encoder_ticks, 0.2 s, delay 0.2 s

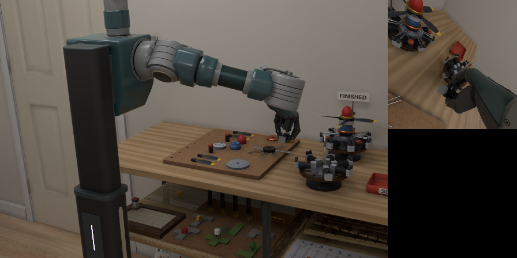R joints 48 68 -60 110 48 -109 123, 443 -382 140, -6 7 -100, 1 -100 -7, 20, tips 14 28 124, 25 63 126, 6 64 125, -10 42 56, -22 42 51. Torso joints 778. Base. Camera -1105 -952 695, 82 49 -30, 50 -86 -5
2596,2817,1370,3300,2592,811,3453,20,14,28,124,25,63,126,6,64,125,-10,42,56,-22,42,51,778,0,0,2048

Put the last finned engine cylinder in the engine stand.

2510,2992,1411,3277,2713,888,3537,5,17,51,117,22,49,122,5,55,121,-11,42,57,-21,42,51,778,0,0,2048
